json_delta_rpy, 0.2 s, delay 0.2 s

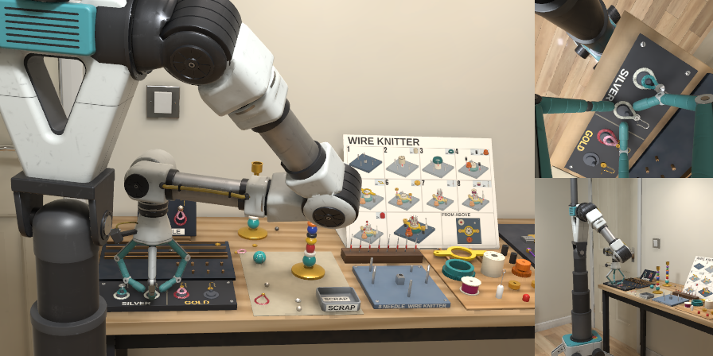R 270 -67 -3, -4 -1 -100, 96 27 -4, 34, tips 0 -24 167, 20 12 167, -20 12 167. Base. Camera -911 -409 720, 94 9 -33, 12 -99 7

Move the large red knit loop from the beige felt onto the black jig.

{"arm": {"position": {"x": 9.1, "y": -38.2, "z": 8.4}, "rotation": {"roll": 0.1, "pitch": 0.0, "yaw": -2.2}, "grip": 0.19}}
